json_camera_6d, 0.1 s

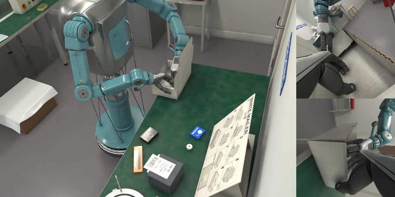R 125 -55 1511, 74 63 23, 44 -71 55, 38, tips 16 20 124, 21 73 125, 4 74 125. L 170 -120 1629, 16 73 67, 38 -67 64, 36, tips 15 -22 124, 21 -73 125, 4 -72 126. Base. Camera 1880, -10 -71 -69
{"right": {"position": [0.125, -0.055, 1.511], "rotation": [-0.509, 0.310, 0.803, 0.437, -0.711, 0.552], "gripper": 0.038, "thumb": [0.016, 0.020, 0.124], "index": [0.021, 0.073, 0.125], "middle": [0.004, 0.074, 0.125]}, "left": {"position": [0.170, -0.120, 1.629], "rotation": [-0.911, -0.148, 0.385, 0.379, -0.669, 0.639], "gripper": 0.036, "thumb": [0.015, -0.022, 0.124], "index": [0.021, -0.073, 0.125], "middle": [0.004, -0.072, 0.126]}, "base": [0.000, 0.000, 0.000]}

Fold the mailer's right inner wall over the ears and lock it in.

{"right": {"position": [0.127, -0.044, 1.523], "rotation": [-0.566, 0.326, 0.757, 0.423, -0.674, 0.606], "gripper": 0.038, "thumb": [0.016, 0.020, 0.124], "index": [0.021, 0.072, 0.126], "middle": [0.004, 0.074, 0.125]}, "left": {"position": [0.170, -0.116, 1.637], "rotation": [-0.910, -0.148, 0.386, 0.379, -0.675, 0.633], "gripper": 0.035, "thumb": [0.015, -0.023, 0.124], "index": [0.021, -0.075, 0.126], "middle": [0.004, -0.072, 0.126]}, "base": [0.000, 0.000, 0.000]}
